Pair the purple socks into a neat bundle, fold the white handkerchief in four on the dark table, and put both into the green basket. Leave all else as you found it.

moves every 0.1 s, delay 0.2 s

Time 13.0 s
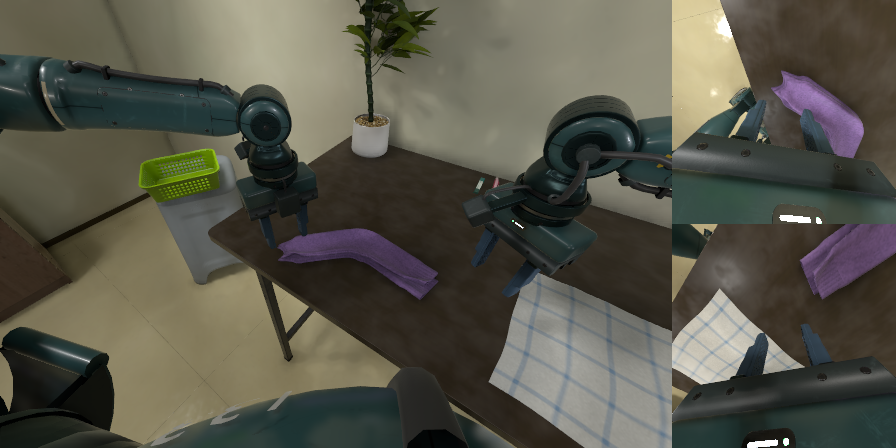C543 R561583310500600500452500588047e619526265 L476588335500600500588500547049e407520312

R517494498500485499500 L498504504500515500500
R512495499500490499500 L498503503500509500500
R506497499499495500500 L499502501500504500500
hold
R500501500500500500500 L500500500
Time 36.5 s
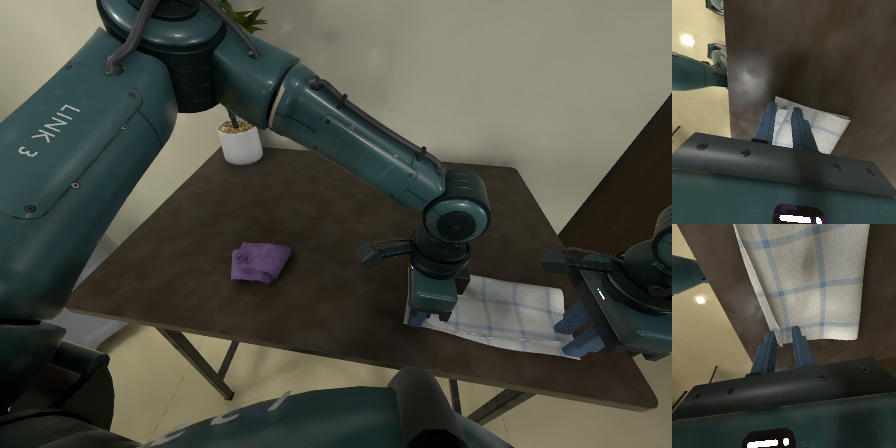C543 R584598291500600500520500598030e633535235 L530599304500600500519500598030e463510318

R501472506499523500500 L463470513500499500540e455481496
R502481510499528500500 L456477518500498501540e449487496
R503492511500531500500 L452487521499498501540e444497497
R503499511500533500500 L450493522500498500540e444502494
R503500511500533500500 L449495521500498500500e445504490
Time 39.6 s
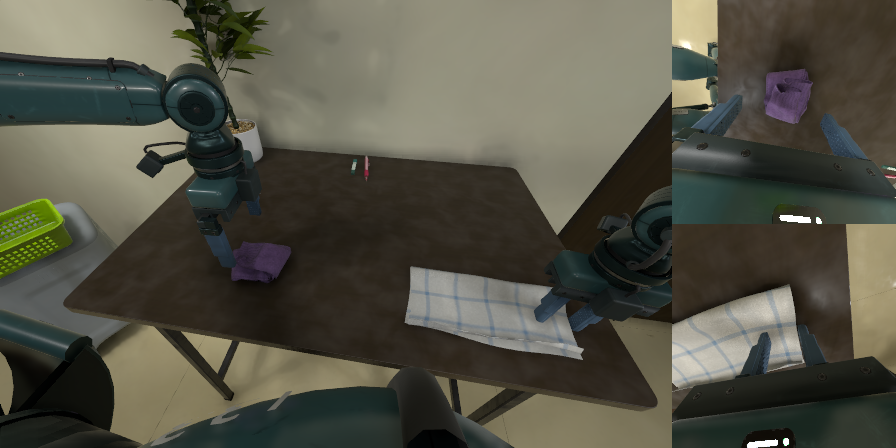C543 R587602303497600501596503473030e631535243 L460581329500600500510500599110e392516299

R495505501500500501492
R498505499499500501493
R499505499499500500493
hold
hold
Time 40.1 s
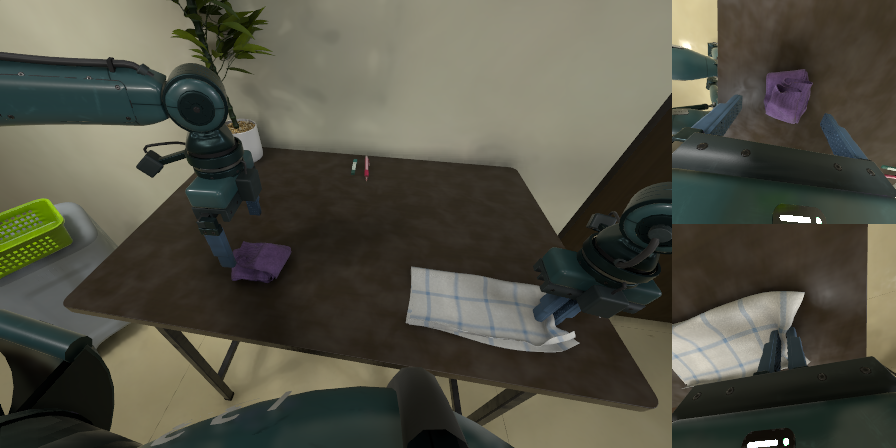C543 R584602304496600501596504474004e631535244 L460581329500600500510500599110e392516299

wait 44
R499504499
R496494500499500499500
R491481501499499498500
R488468503499499497495
R487463503499500496500
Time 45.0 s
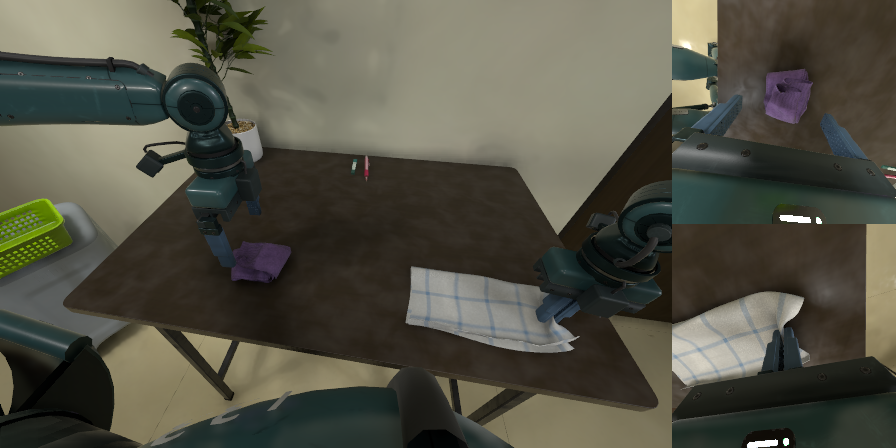C543 R583600304497600501596503474003e630533246 L460581329500600500510500599110e392516299

R489468503499500497500e493483512
R492476502499500498500e494485509
R496487502
hold
R500500500
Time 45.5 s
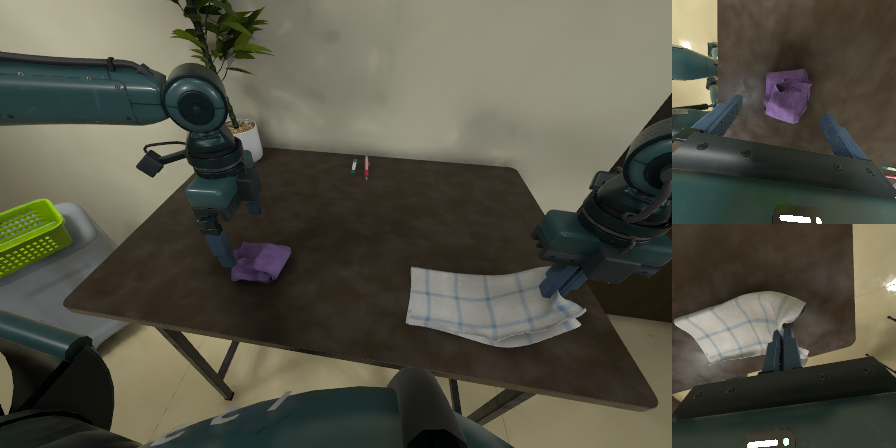C543 R578584305502600499597498474002e627527251 L460581329500600500510500599110e392516299

hold
R498499500500499499500
R489494502500499497500
R477489504499499495500
R466487506498499493500
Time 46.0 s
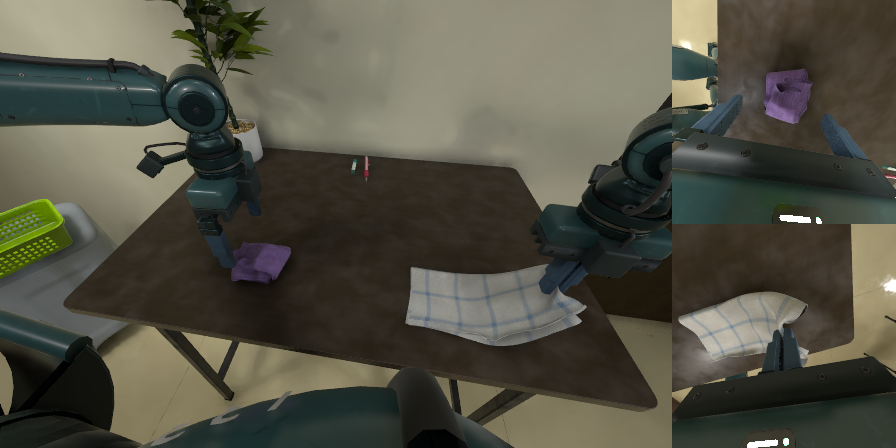C543 R575583306504600499597496475002e626526253 L460581329500600500510500599110e392516299

R460490507498498492500
R458500508498498492500
R459512508498499492500e460492541
R461522508498499493500
R465527507499498494500
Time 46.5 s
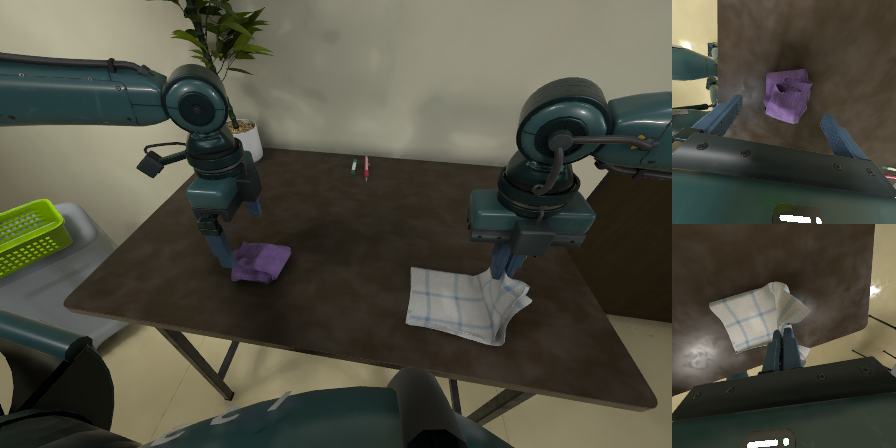C543 R555581309518598496596481478002e609519274 L460581329500600500510500599110e392516299

R473529505499499496500
R481528504
R487525503
R492521501
R496512501
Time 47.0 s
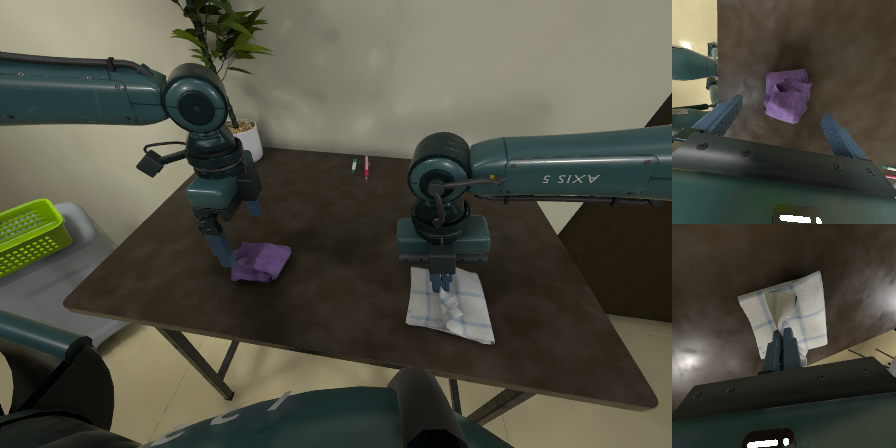C543 R541596312525597494595474480002e594525287 L460581329500600500510500599110e392516299

R499504501500499499520
R500500500
R500499500500500500500
hold
hold
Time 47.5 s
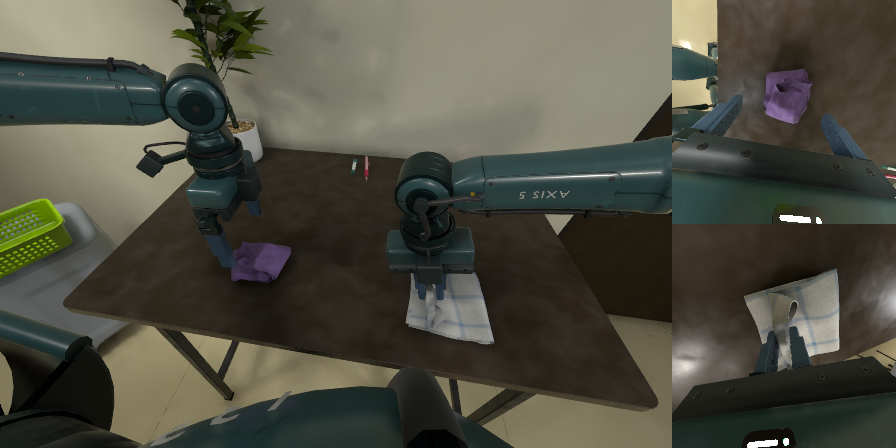C543 R540599312525597494595474480022e593526288 L460581329500600500510500599110e392516299

hold
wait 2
R491500502
R483499504500500500517
R479497504500500501500
R481493503501500503500
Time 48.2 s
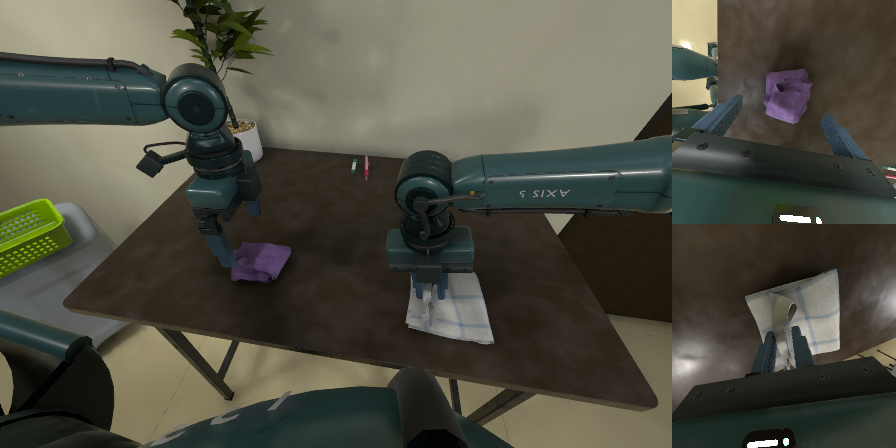C543 R537598313525597494595474480022e590526290 L460581329500600500510500599110e392516299

R491487501502500508500 L501500500
R503480500503500513500
R513476498503500515500 L502500500
R520475496503501514500 L503500499
R531481493502501509500 L504500499
